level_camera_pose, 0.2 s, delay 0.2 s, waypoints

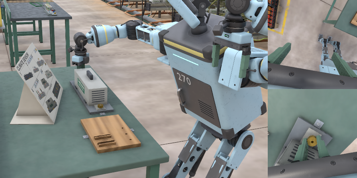R -277 702 1992, 0 100 1, 41 -1 91, 23. L 311 352 1109, 0 100 0, -51 0 86, 110. Base. Camera 754, 1 36 93, 100 -4 0
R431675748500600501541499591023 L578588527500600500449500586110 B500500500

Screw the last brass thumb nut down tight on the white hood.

R431678748500600501541500591000
